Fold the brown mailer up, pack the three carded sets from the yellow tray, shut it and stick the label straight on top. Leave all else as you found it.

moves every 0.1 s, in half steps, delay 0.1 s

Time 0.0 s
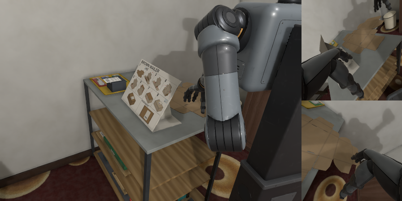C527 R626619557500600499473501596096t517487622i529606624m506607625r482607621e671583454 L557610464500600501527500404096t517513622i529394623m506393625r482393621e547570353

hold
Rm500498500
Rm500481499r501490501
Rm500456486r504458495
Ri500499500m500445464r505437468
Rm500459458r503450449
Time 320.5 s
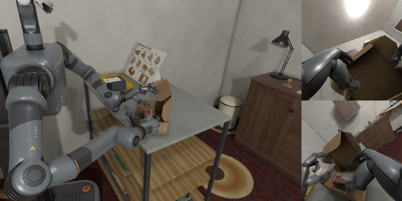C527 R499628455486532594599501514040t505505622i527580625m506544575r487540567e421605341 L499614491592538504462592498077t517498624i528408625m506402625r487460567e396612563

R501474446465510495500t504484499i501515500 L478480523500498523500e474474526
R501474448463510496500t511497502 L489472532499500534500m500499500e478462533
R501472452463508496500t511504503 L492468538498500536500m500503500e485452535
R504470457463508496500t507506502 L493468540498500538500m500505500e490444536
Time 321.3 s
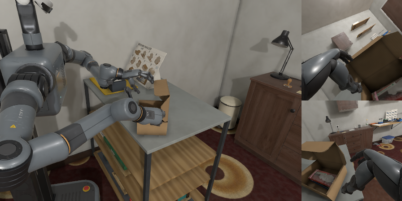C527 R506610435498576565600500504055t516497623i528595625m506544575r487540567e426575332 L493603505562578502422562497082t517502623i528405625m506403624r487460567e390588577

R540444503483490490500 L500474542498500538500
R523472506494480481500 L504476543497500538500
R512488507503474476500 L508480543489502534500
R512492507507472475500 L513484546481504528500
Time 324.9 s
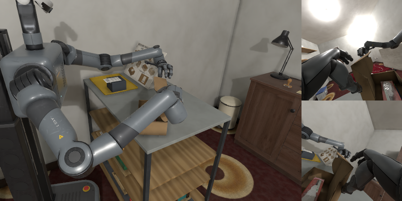C527 R522600457496568573519429568055t517497623i528595625m506544575r487540567e450602358 L520599517500565424464571561081t517502623i528405624m506404625r487460567e427591556

hold
hold
L498500501
L496498501
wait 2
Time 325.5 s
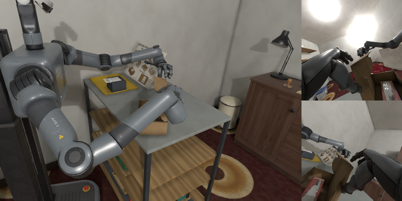C527 R522600457496568573519429568055t517497623i528595625m506544575r487540567e450602358 L520599517500565424464571561081t517502623i528405624m506404625r487460567e427591557

hold
R494504500488504501500t500505500i500495500 L503506489510500507500t500495500i499506500m500505500
R489508499478508502500 L503510482517498516500
R491506498485508504500t500505500i500496500 L500506485510496514500t500495500i499506500m500505500
R494504500498508507500t500501500i500499500 L498504492501494510500t500498500i500502500m500501500
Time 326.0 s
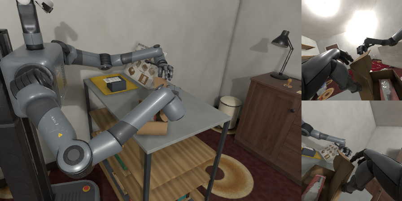C527 R520601457497575566523436574050t517502624i528593625m506544575r487540567e449598354 L520600515496571429459563566072t517498624i528410624m506409625r487460567e427590557

R493506504506512515500t500505501i499493501m500500499r500500499 L496506495491488511500t500494501i500503501m500502500r500500499
R491506505512518521500t500506501i499492501m500500497r500500497 L492506494482482516500m500502500r500500497
R489506505517522522500i499492500 L487506491477478515500t500493500i500505500m500504500
R489508505521522521500t501504500m500500497r500500497 L487506489476476509500r500500497
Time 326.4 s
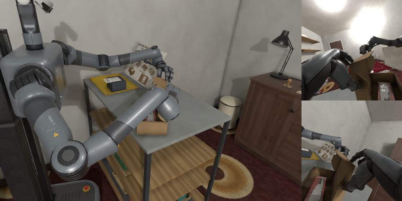C527 R519602458496570571538435566045t516506624i528591625m506544573r487540565e445599351 L519600513497564423446564555066t516493624i527411625m506411625r487460565e420595560

R490508507522524519500t501503500m500500497 L484508488474476503500r500499498
R490510507525524514500t501504500i499494501r500501498e469506480 L482508489474478497500t501495500i500505500m500503500
R486510508527522507500t501505500i499494501e465518485 L481508491481484491500t501495500i500505500m500504500
R482510509527522500500e461532495 L477510494490490486500t501495500i500506500r500500499
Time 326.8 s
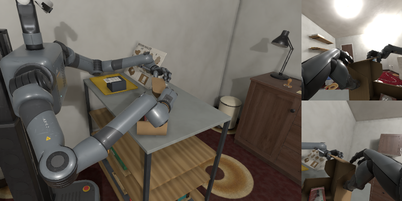C527 R516602460502557582555431546040t516508624i527586625m506544569r487541562e438602348 L515601511510548413438572532058t516489624i527414624m506415625r487459562e408605562

R482510509522518496500i500495500e463536502 L469514494496494478500t501495500m500503500
R481512506514512490500e463542509 L461516495498496471500i499506500
R472514504507506479500t501504500 L458522498499496469500t501498500i500505500m500501500r500500501
R463516502504506472500t501505499i500496499 L460526497499496469500t501502500i500502500m500498500r500501503e458536485
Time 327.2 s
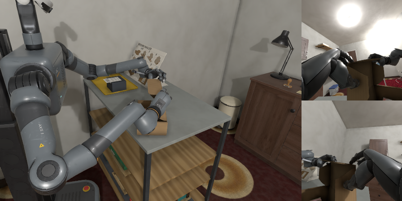C527 R512604461514545588555422531037t516509624i527582625m506544569r487541562e429612350 L509603511523542412450583527054t516487624i527414624m506418625r487459562e399613560

R461518501502506470500t501507499i500495499m500500499 L462528497500498471500t501506500i500500501m500495500r500501505
R461522503502506470500i500495500r500500499 L464530498500498471500i500502500m500497500
R465524502502506470500t501503500i500498500m500500501r500500501 L468532499499498467500t501507500i500501500m500496500
R466526499502504470500t501499500i500501500m500500504r500499503 L472534498500500465500t501506500i500502500
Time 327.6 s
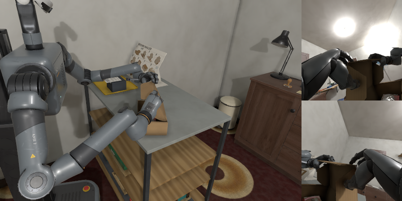C527 R504608461527539588537411527033t516513623i527581625m506544569r487541561e413627360 L501608510535535413470592525062t516491624i527411625m506415625r487460566e392621555

R469530501501502468500t501495500i500505500m500500506r500499505 L475536499504502463500t501505500
R471532502500500465500t501495500r500499504 L477534500505502467500i500504501
R473534501498500463500t501495500 L488524501503500480500i500505501
R479534500497500468500t501496501 Lt500496500i500505500m500502500
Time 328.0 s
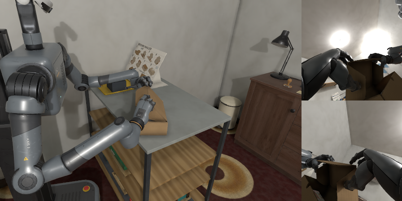C527 R497614461538530588513405527039t516508623i527585625m506544574r487540566e399635374 L496615511542527413493596527070t517496624i528409625m506412625r487460567e390626550

R489520499498500480500t502497501 Lt500489500i499507500m500505499r500500498
R498508501 Lt501483500i499509500m500508499r500500497
Rt501504500i500496500 L502502499t501486500r500500497
Rt500508500i499493500m500500498r500501498 Li499509500m500504500r500500497
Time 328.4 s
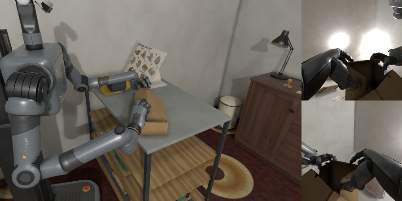C527 R495617461541526587501404528044t517505624i527587625m506544575r487540566e397637378 L496615511542527413495596527055t517486624i527411625m506419624r487460564e390626549

Rm500500497r500500497 Lt500497499i499509500m500503500r500500497
Rm500500497r500500497 Lt500500499i499508500m500501500r500500497
Rt501505500i500495500m500500497r500500497 Lt500502500i499506500r500500497
Ri500495500m500500497 Lt501503500i500505500m500498500r500499499
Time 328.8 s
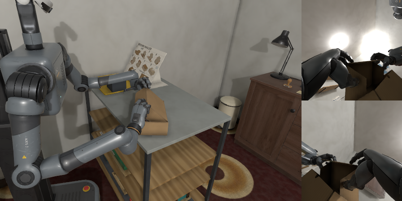C527 R495617461541526587501404528037t516510624i527584625m506544572r487540563e397637378 L496615510542527413495596527050t516484623i527414625m506422624r487460561e390626549

Rt501505500i500495500m500500497r500501498
Rm500500497r500501498 Lt501503500i500504500m500498501r500499502
Rt501503500r500501498 Lr500500502
Rt501501500i500497500r500500499 Li500503500r500500503
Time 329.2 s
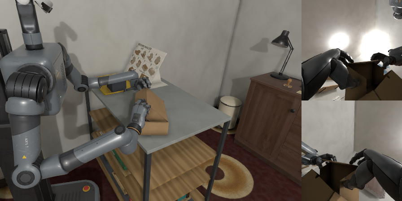C527 R495617461541526587501404528034t517512624i527582625m506544568r487541561e397637378 L496615510542527413495596527054t517487623i527414625m506419624r487459561e390626550

Ri500498500m500500501r500500501
R506502498500496500500t500500499i500499500m500500502r500499502 L499502498500496500500t500501500r500500502
R511502495500490500500m500500503r500499503 L494502493500490500500
R518502491500484500500m500500503 L488502489500486500500r500500501e462510498
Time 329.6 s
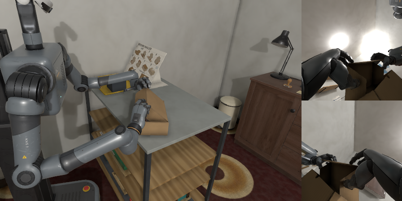C527 R495617461539526588501404528035t517512623i527583625m506544569r487541561e400637377 L496615510544527414494596527055t516488623i527414625m506419625r487459564e388626549

R521500488500482500500t500500501i500499500r500500502 L485500485499482498500e453510497
R524500489500480500500m500500502 L483500484499480498500r500500501
R524500491500480500500r500500501 L482500482500480500500
R522500491501480502500t501500500r500500501 L485500484500480500500
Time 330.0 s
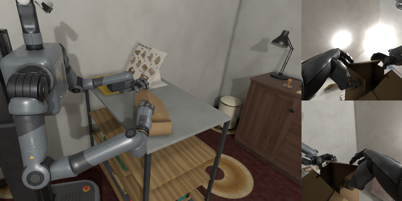C527 R500618458526526593496404528036t516511624i527583625m506544572r487541564e411636377 L493615508556527421491596526055t516489623i527415625m506419625r487459565e377629548

R519500493500484500500m500500501 L487500485500484500500
R513500496500490500500r500500501 L493502490500490500500t501500500
hold
L499500498
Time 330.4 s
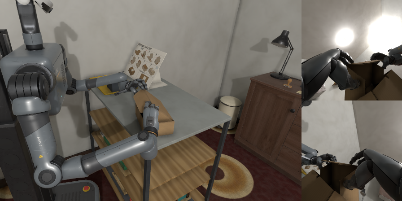C527 R503617457517526595494404528036t517511624i527583625m506544573r487541565e417634377 L491615505564527428488596525056t516489623i527415625m506419625r487459565e372630546

hold
hold
R501490489t500499500i500501500m500500501e502496487
R504474472t500497500i500503500r500500501
R504472472493508506500t500495500i500505500m500500502
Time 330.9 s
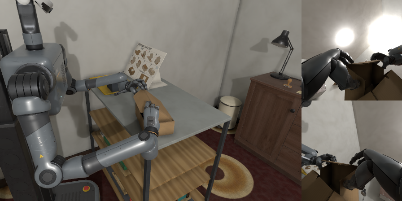C527 R503616455517526595494404528037t517509624i527583625m506544573r487541565e417634374 L491615505564527428488596525056t516489623i527415625m506419625r487459565e372630546

R502480485485518513500t500495500r500500502
R500488494482524516500i500503500r500500501
R501488498480528516500
R502488499478528517500
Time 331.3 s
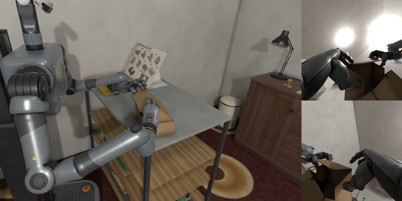C527 R504612452526539588508408538045t516504624i527588625m506544575r487540567e412630364 L491615505564527428488596525056t516489623i527415625m506419625r487459565e372630546

R502488499480528516500
R502488499481524514500
R502490499484520511500
R501490502488516510500e508466471
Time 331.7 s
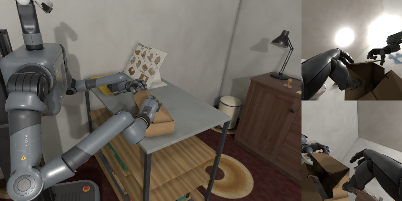C527 R505610451536556574526417549045t516504624i527588625m506544575r487540567e415615347 L491615505564527428488596525056t516489623i527415625m506419625r487459565e372630546

R499488504488518510500e483534528
R501488504483524513500
R504488501480528516500
R506488500480528516500
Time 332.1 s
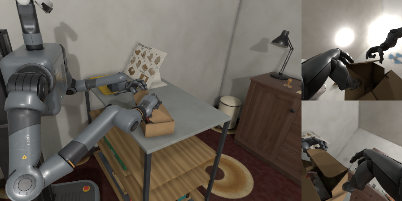C527 R505608452541567562542426553045t516504624i527588625m506544575r487540567e412626358 L491615505564527428488596525056t516489623i527415625m506419625r487459565e372630546

R506490500478528517500
R506488500477528515500
R507488502479528514500
R505490503480526516500
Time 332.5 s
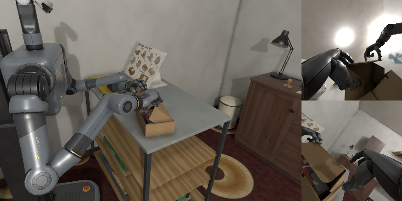C527 R506606451542581541561441553045t516504624i527588625m506544575r487540567e418632370 L491615505564527428488596525056t516489623i527415625m506419625r487459565e372630546

R505490503478526517500
R506490505478528517500
R504492505478528517500
R504492505478526517500
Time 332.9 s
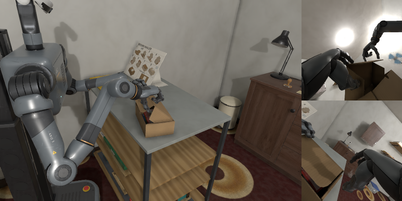C527 R507605451538591519578458546045t516504624i527588625m506544575r487540567e432630379 L491615505564527428488596525056t516489623i527415625m506419625r487459565e372630546

R504494507478526517500
R504494507478526517500
R505494509482524518500e563466538
R505492511489520518500e552468535
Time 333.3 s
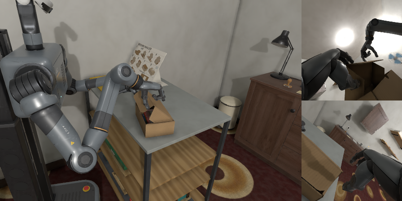C527 R508603452527596497591475534045t516504624i527589625m506544575r487540567e446624388 L491615505564527428488596525056t516489623i527415625m506419625r487459565e372630546

R503490518496514522500
R495490535510506526500
R491492548519502528500
R489496555521500529500
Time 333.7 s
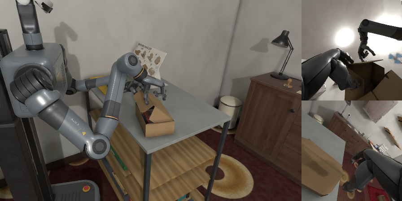C527 R507601458509600497596492526045t516504624i527589625m506544575r487540567e452621400 L491615505564527428488596525056t516489623i527415625m506419625r487459565e372630546

R488500558521500529500e510490543
R488502553520502527500e514486521
R491506540517502522500e510490507
R495516524510500514500e501498496
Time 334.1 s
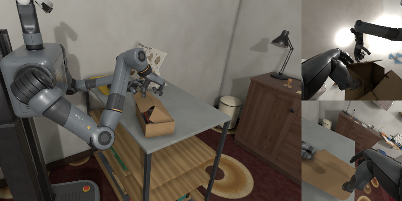C527 R503602470488599512596509525045t516504624i527589625m506544575r487540567e454618406 L491615505564527428488596525056t516489623i527415625m506419625r487459565e372630546

R497528511e496504480
R499542504e491512469
R500540500502500499500e486514475
R501522498
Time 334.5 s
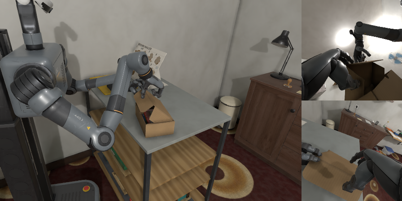C527 R503609473484598515596512525045t516504624i527589625m506544575r487540567e453620402 L491615505564527428488596525056t516489623i527415625m506419625r487459565e372630546

hold
R500500500
hold
R498502499t501503500i500497500
R493506498501502498500
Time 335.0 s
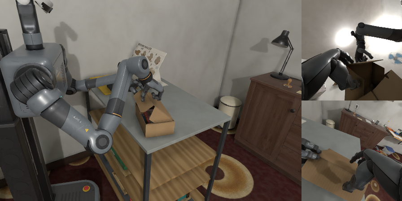C527 R503610473484597515596512526045t516504624i527588625m506544575r487540567e452621401 L491615505564527428488596525056t517489623i527415625m506419625r487459565e372630546

R491510496501502496500t500503500i499497500 Lt500500501i500501500m500499500
R490512495500500494500t500503500i500497500 Lt500505501i500497500m500494500r500501501
R493512496502500491500t500503500i500496500 L497496505t500510500i501493500m500489500r500501502
R495512497506500484500 L492484517t501511500i501491500m500488500
